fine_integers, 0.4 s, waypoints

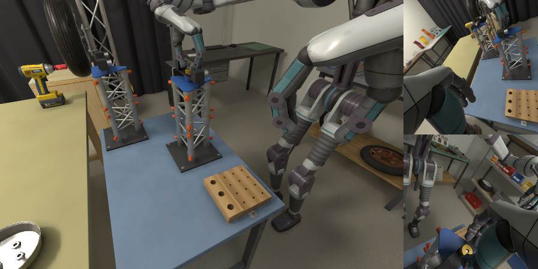R 603 -96 1102, -2 6 -100, -59 81 5, 28, tips 21 34 154, 34 82 154, 9 82 155. L 562 380 1133, 0 0 -100, -70 71 0, 48, tips 21 -24 153, 34 -92 155, 10 -93 155. Base. Camera 797 528 1283, -29 -75 -60, -93 36 -1
60335,-9607,110215,-9750,29820,905,2805,2143,3372,15369,3369,8234,15449,944,8201,15451,56162,37959,113287,11872,-29044,-7,4828,2114,-2368,15349,3406,-9188,15470,964,-9284,15458,0,0,0

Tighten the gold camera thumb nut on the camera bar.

60322,-9506,110231,-16715,26918,733,2826,2062,3237,15367,3369,8211,15450,945,8206,15447,56178,37998,113357,11878,-29050,37,4876,2097,-2378,15348,3403,-9190,15467,960,-9286,15454,-26,6,-2
